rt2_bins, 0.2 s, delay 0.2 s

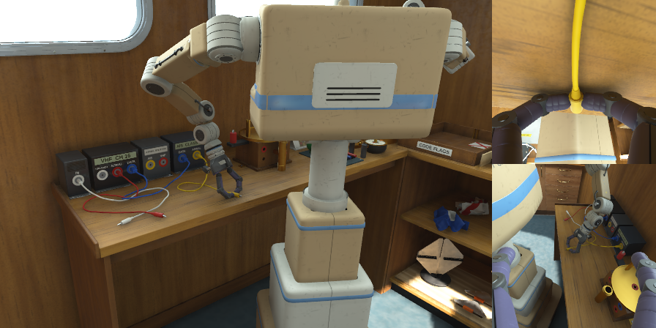R 319 -118 451, -26 86 -44, 93 34 11, 126, tips 0 -74 146, 0 74 147. L 220 237 0, -34 -38 -86, 75 -66 0, 8, tips 0 14 129, 0 -10 130. Base. Camera -967 343 562, 93 -11 -35, -11 -99 2

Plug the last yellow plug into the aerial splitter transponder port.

0 128 128 128 128 128 128 0 128 128 128 128 128 128 128 128 132 128 128 128 255 128 131 130 128 124 132 128 128 128
